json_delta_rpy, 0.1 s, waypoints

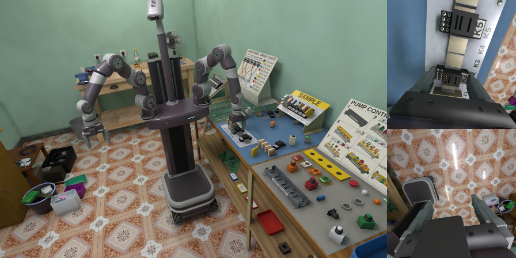R 239 -497 141, 0 0 -100, 0 -100 0, 94. L 296 328 22, 0 1 -100, -2 -100 -1, 71. Base. Camera 1386 -257 776, -83 22 -51, 31 94 -10

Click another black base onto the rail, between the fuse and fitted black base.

{"right": {"position": {"x": 1.9, "y": 0.9, "z": 0.0}, "rotation": {"roll": -0.1, "pitch": 0.1, "yaw": 0.0}}, "left": {"position": {"x": -1.4, "y": -0.9, "z": -9.0}, "rotation": {"roll": 0.1, "pitch": 0.3, "yaw": -0.1}, "grip": 0.65}, "base": {"forward": -0.5, "left": 0.0, "turn_left": 0.0}}
